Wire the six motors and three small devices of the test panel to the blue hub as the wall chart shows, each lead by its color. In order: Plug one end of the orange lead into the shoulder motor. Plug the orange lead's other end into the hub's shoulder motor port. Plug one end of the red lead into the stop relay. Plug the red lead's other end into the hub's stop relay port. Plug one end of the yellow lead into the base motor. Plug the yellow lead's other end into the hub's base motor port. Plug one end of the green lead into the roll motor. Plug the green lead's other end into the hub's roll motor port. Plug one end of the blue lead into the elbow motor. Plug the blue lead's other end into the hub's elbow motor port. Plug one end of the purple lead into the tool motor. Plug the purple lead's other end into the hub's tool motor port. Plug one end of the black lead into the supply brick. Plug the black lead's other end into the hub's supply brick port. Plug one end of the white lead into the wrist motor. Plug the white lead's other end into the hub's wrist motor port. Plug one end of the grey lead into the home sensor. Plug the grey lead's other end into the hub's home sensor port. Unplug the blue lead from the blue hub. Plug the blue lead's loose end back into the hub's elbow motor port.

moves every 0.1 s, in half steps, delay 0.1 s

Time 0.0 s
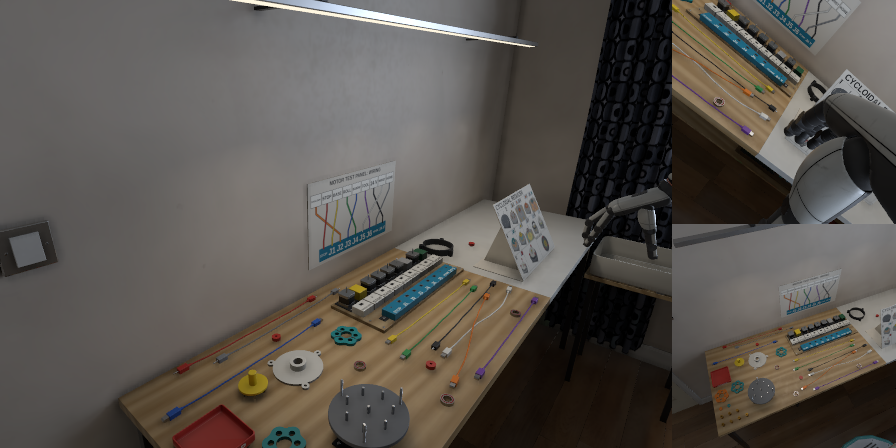C520 R711614532500600501420500560136t521485675i530648677m506649678r482650673l460647646e730500427

hold
Ri499500500m500498500
Ri497500500m500473498r500485502l500497502
Ri494500500m501437479r501441491l502469509
Ri493500499m502424446r502417458l509424494
Rm503447440r503432425l510415454
Rm502479459r502471436l506448436
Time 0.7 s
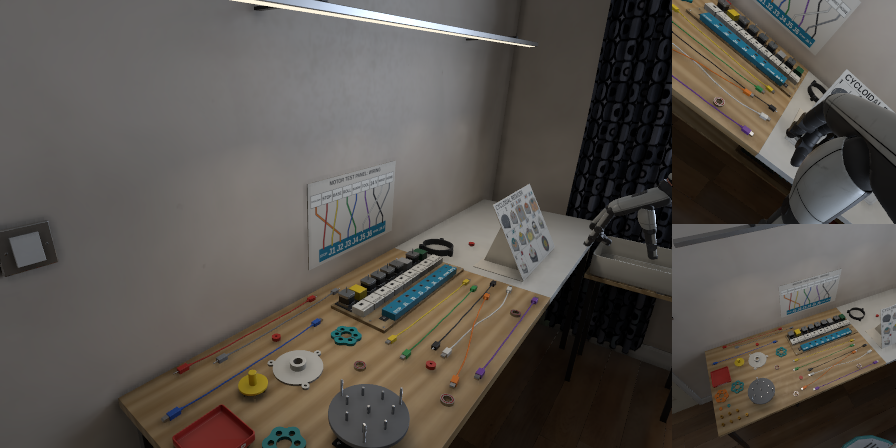C520 R711614532500600500420500560109t521484675i524647677m507583652r483586659l464606654e730500427

Rm501496485r501495468l501487452
R499500499m500499491l500501483
Ri500501500m500500493r501500497l501502492
R484498490t500506501i500496500
R460498477t500511501i500490500
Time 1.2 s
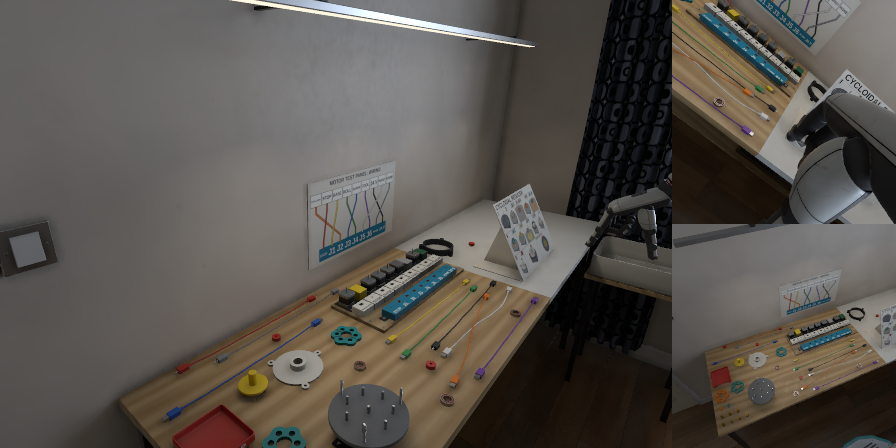C520 R711614532500600501420500560097t521484675i522643678m509562607r486557595l469555588e730500427

R459498476t500514501i500488500
R480500486t500513500i500489500
R497498497t500512500i500488500
Rt500512500i500488500
Rt500513500i500489500
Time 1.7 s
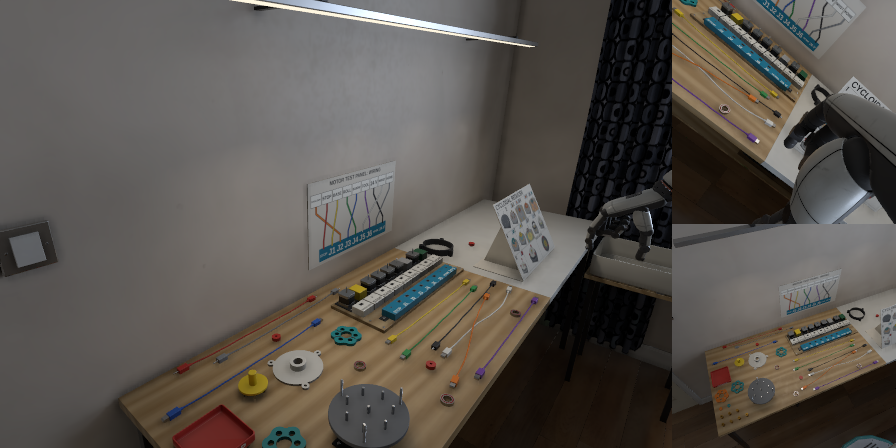C520 R705614528500600501420500560072t522502677i522628678m509562605r486557594l470556585e729500423

Rt500512500i500488494
Rt500509498i500488487
R499500499t500509493i501488480
R494504497499500499500t500510485i501490485
R490506496497502497500t501508485i502490493
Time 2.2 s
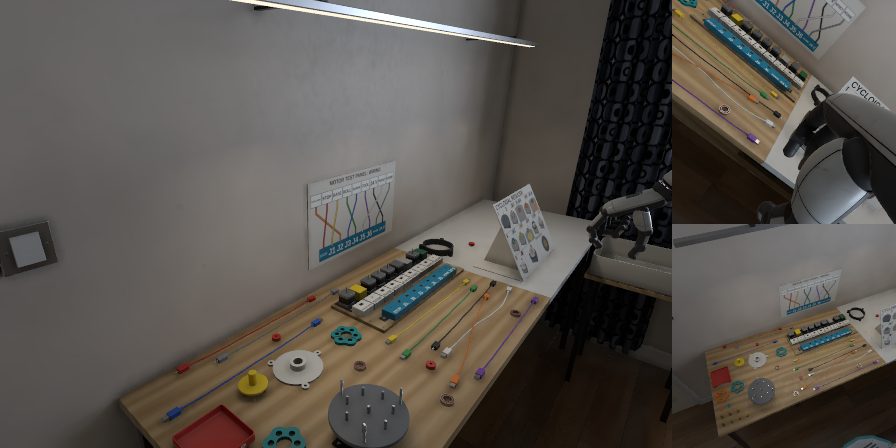C520 R705614528500600500420500560040t522522674i522604664m509562605r486557594l470556585e729500423

R486508494497502497500t500503491i502490498
R482510493497502497500t501506492i501494500
R477514491496504496500t501510495i500496500
R473514490496504496500t502510496
R468516487496504496500t501508499
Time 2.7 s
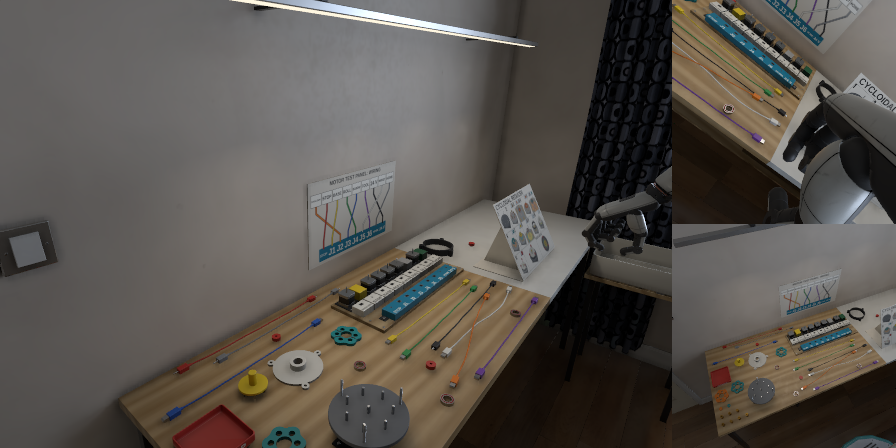C520 R701617527503600497421504561021t523535656i525592657m509562605r486557594l470556585e728500423

R465518487494504494500t500497499i500498499
R462520487496506493500t500499498i501494497m500500498r499500498l500500498
R456520487499506493500t500501500i500500499m500500501r499500500l500499500
R453520484499506493500t500504500i500499500m500500501l501500500
R449520483500506494500t500501501i499503501r500500501l500500501
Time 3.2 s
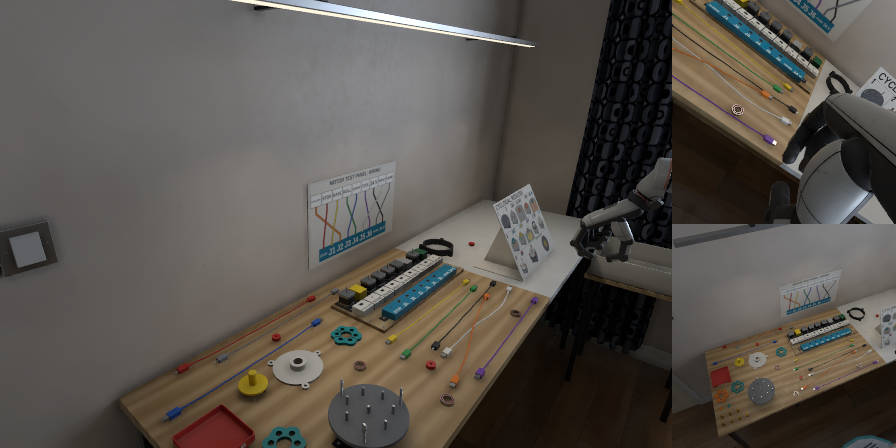C520 R691623523509599492425512565014t524539654i525588655m509561604r486557593l470555584e726500425

R443520483501508496500t501502501
R439518481503508497500
R435516480504506499500
R432516477504504499500l501500500
R425516473506504500500
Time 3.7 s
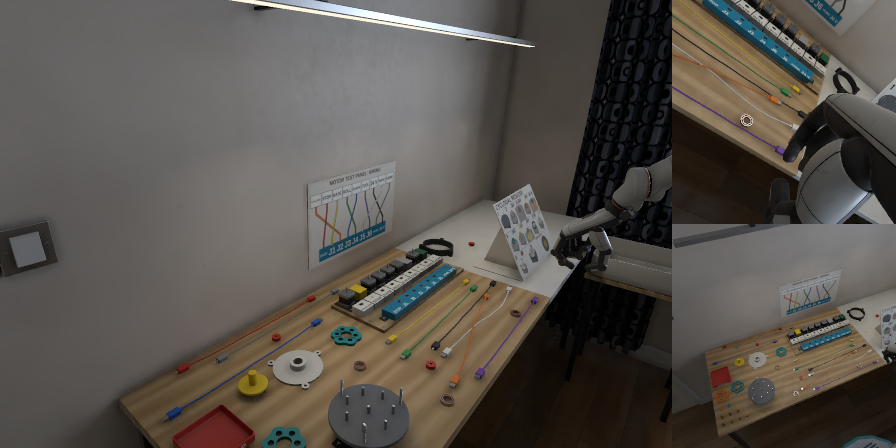C520 R675628519513599492430515570012t525543655i525591656m509562605r486557594l469555585e722500425

R419514470507504504500
R415510469508504509500
R411508464508502511500
R407506457507502513500
R405504450506500514500
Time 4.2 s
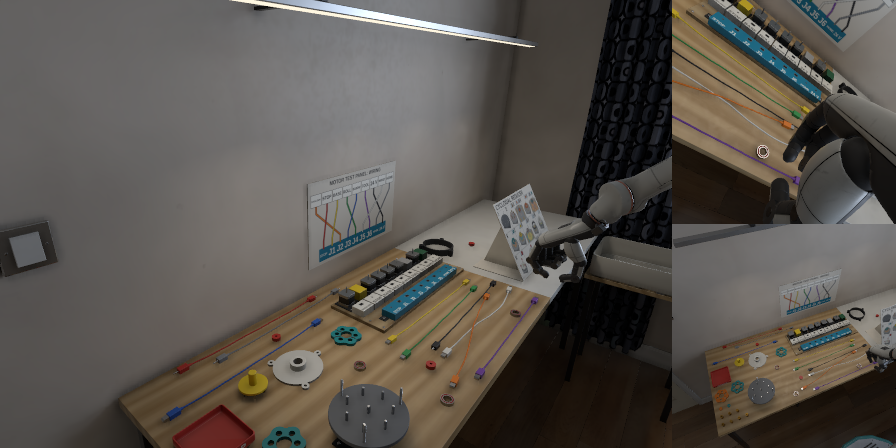C520 R653632511509600497432508573012t525543655i525591656m509562605r486557594l470555585e717501425

R403500442506498517500
R401498435503496520500
R401498426501496521500
R401496418500494523500
R404492409497494523500
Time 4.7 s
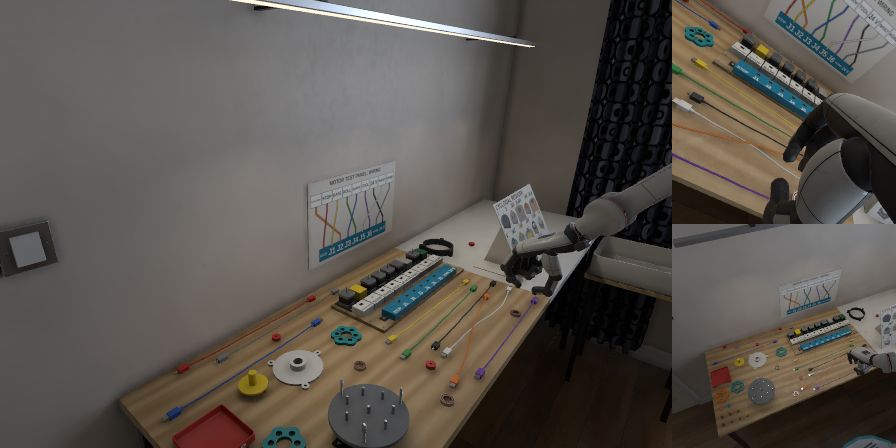C520 R627633496495600501430495571012t525543655i525591656m509562605r486557594l470555585e712501423

R410490401493492524500
R414490394490490524500
R423490391489488523500
R430492389487488521500
R440492391486488520500
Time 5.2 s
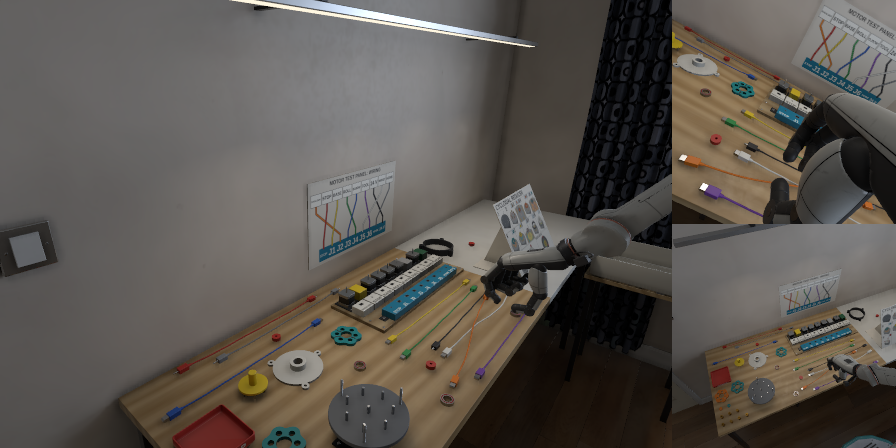C520 R604631474477597496427486566012t525543655i525591656m509562605r486557594l470555585e709501420

R451492394484486518500
R459492397484486518500
R466492401483488517500
R473492408483488514500
R480492418484488510500
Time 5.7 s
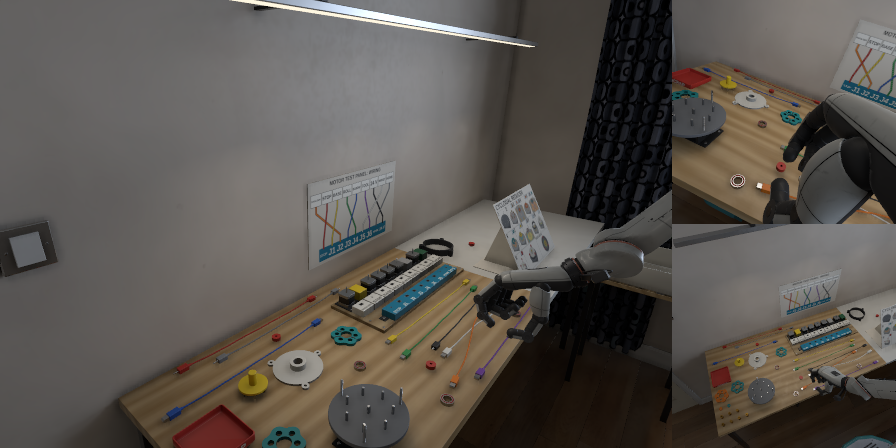C520 R588628441463591480421481559012t525543655i525591656m509562605r486557594l470555585e706502417

R486492424486488508500
R492492435487490507500
R495494446489492506500
R496496459490494504500
R497496469492494503500
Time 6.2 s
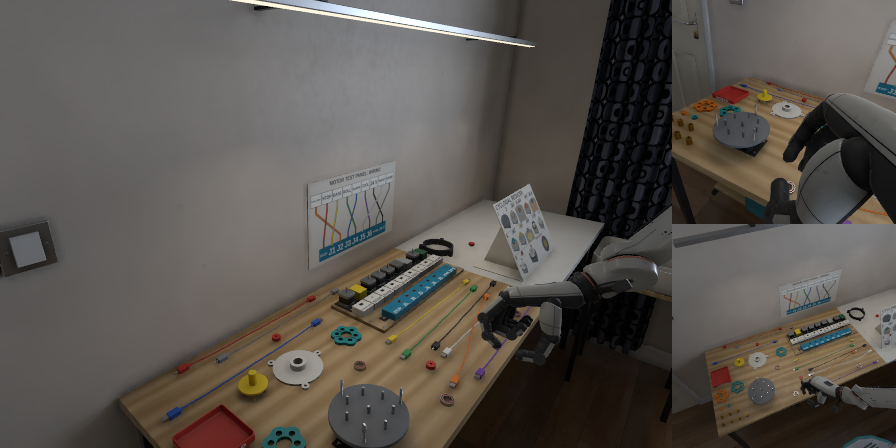C520 R584627421459585466417482553012t525543655i525591656m509562605r486557594l470555585e704502414

R500496480494496503500
hold
R503498497
hold
hold
hold
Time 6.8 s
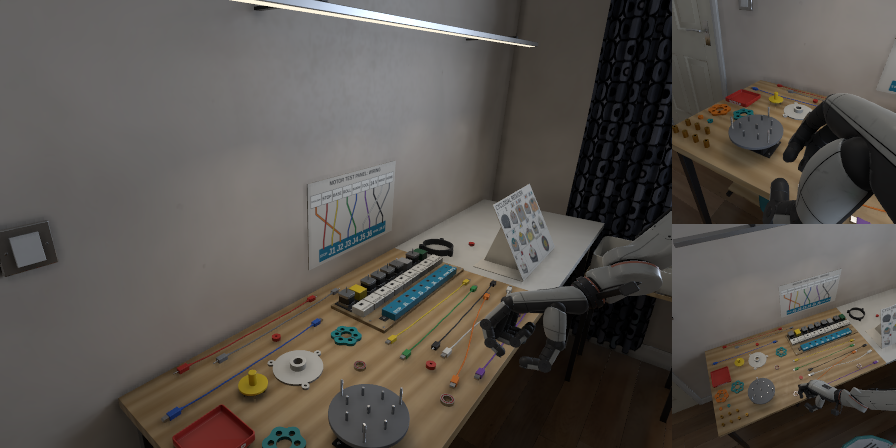C520 R583626415459583462416482552012t525543655i525591656m509562605r486557594l470555585e704502414

hold
hold
R503498503
hold
R504498501
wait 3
B504495500
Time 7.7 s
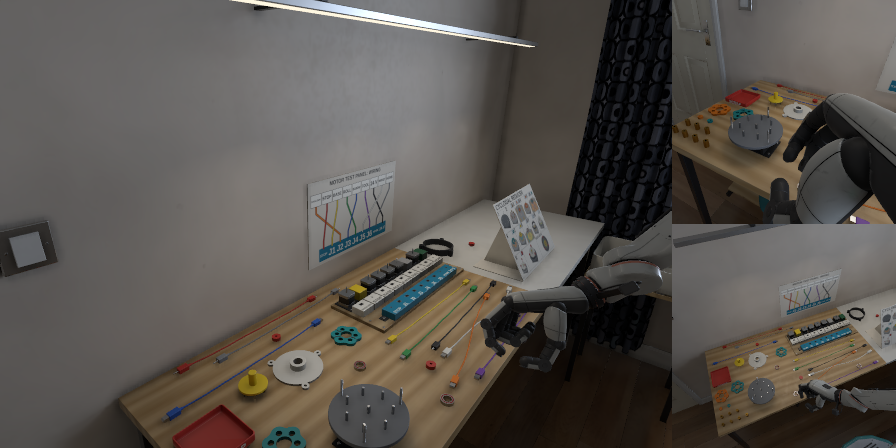C520 R584626416459583462416482552012t525543655i525591656m509562605r486557594l470555585e704502414

B513486500
B523475500
B531465499
B535459499
B538456500
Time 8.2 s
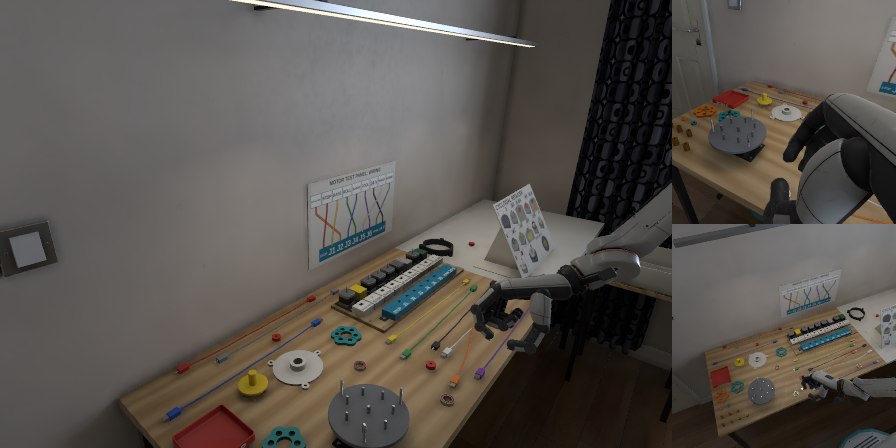C520 R583626429459583462417482552012t525543655i525591656m509562605r486557594l470555585e703502427

B539456500
B537459499
B532464499
B524472500
B515482500
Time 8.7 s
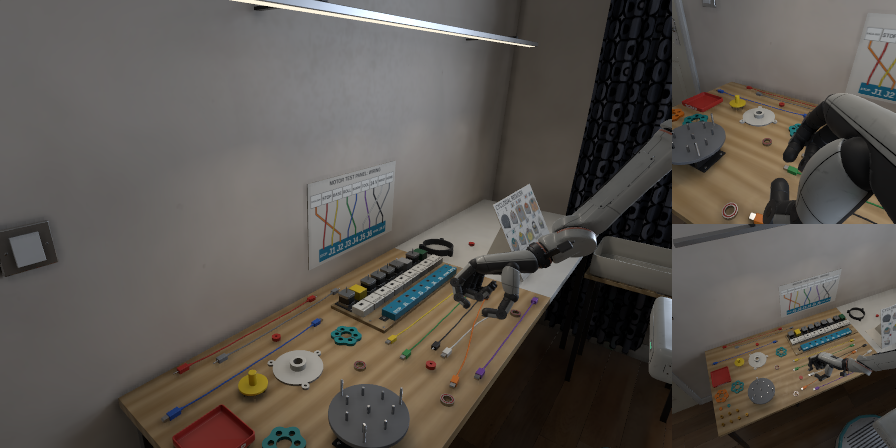C520 R580626459459583462416483552012t525543655i525591656m509562605r486557594l470555585e700502457

hold
hold
R501502496500500500500 B500500500
R499518499
R496536499497500500500
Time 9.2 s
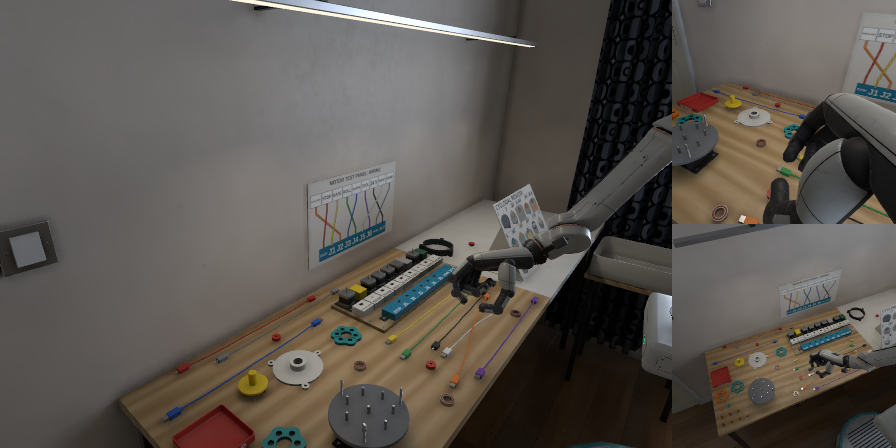C520 R580626465459583461416483552012t525543655i525591656m509562605r486557594l470555585e700502463

R494558492
R494576489497500500500
R493586487
R493586487
R494576489503502500500
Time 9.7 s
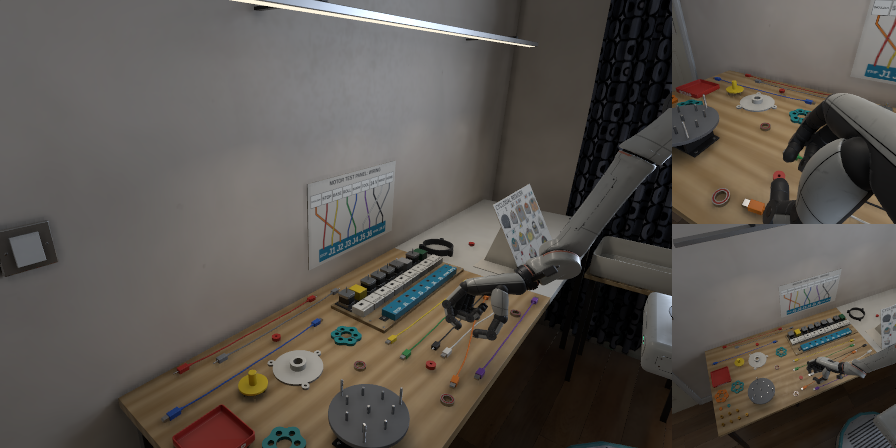C520 R578643462460582460416484552012t525543655i525591656m509562605r486557594l470555585e683509466

R496560493
R499542493503500503500
R500526497
R501512499
R503502500
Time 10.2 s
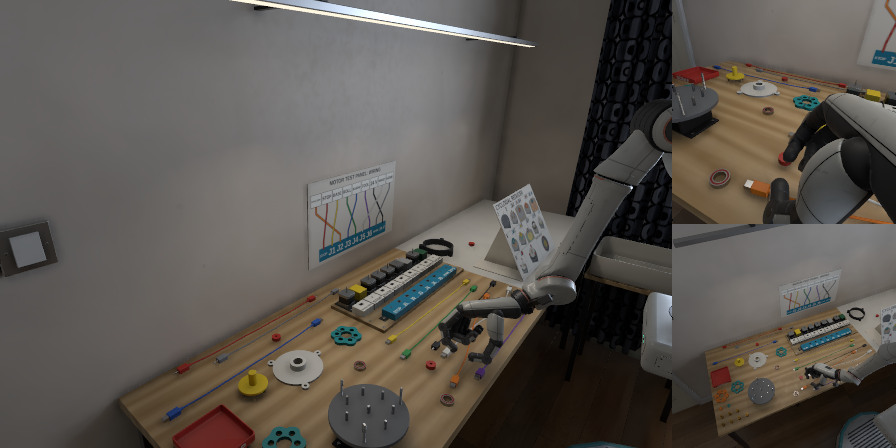C520 R576659460459583461416483552012t525543655i525591656m509562605r486557594l470555585e669518467

hold
hold
R497500494
R492504489
R489508483
R489514480501498499500
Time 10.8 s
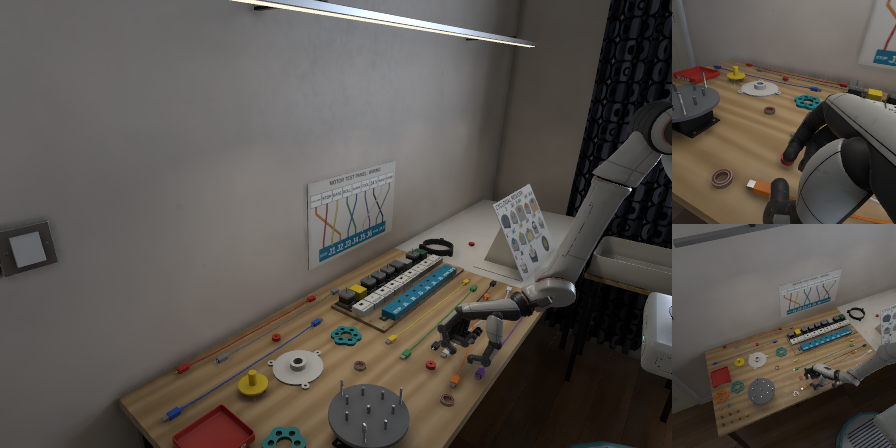C520 R575659459459582461416483552012t525543655i525591656m509562605r486557594l470555585e668519466

R487522482
R489528486
R497534492
R501534499
R503528500
